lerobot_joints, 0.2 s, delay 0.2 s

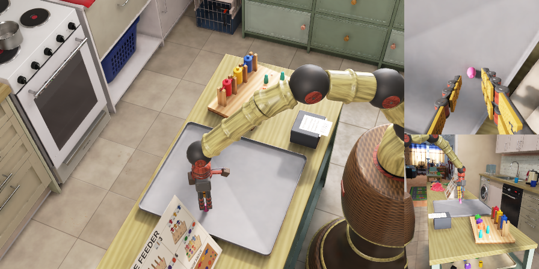R joints -8 37 29 68 0 45 -1, 711 100 75, 1 0 -100, -15 99 0, 38. Torso joints 249. Base. Camera 557 1012 1580, 9 -63 -77, -100 -6 -7
{"j1.pos": -8.3, "j2.pos": 36.5, "j3.pos": 29.2, "j4.pos": 68.3, "j5.pos": 0.2, "j6.pos": 45.3, "j7.pos": -0.6, "grip.pos": 29, "t1.pos": 248.6, "forward.pos": 0.0, "left.pos": 0.0, "turn_left.pos": 0.0}

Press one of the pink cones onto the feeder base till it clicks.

{"j1.pos": -8.2, "j2.pos": 39.6, "j3.pos": 29.9, "j4.pos": 67.0, "j5.pos": 0.1, "j6.pos": 43.0, "j7.pos": -0.6, "grip.pos": 29, "t1.pos": 248.5, "forward.pos": -0.1, "left.pos": -0.2, "turn_left.pos": 0.0}
